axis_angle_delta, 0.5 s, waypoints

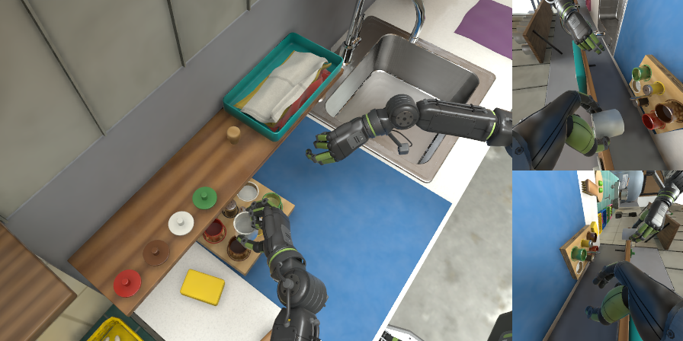R 632 -243 175, 75 3 -66, -4 100 0, 43, tips 15 18 125, 24 75 125, 6 76 125, -10 40 66, -21 39 60. L 622 58 248, 79 17 -59, -26 96 -7, 45, tips 15 -16 124, 24 -76 125, 6 -77 125, -10 -43 56, -22 -42 51. Base. Camera 427 283 1038, 29 -38 -88, -79 -61 0

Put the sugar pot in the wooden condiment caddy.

right position: 0.0 0.0 0.0; gripper: 4.3; thumb: 0.0 0.0 0.0; index: 0.0 0.0 0.0; middle: 0.0 0.0 0.0; ring: 0.0 0.0 -0.1; little: 0.0 0.0 0.0
left position: 2.1 -13.4 -10.4; rotation: 0.08 -0.01 -1.00 4.6; gripper: 3.0; thumb: 0.1 -1.8 -0.3; index: -0.1 1.0 -0.2; middle: 0.0 0.7 -0.2; ring: 0.0 0.0 0.1; little: 0.0 0.0 0.0
base: 0.0 0.0 0.0
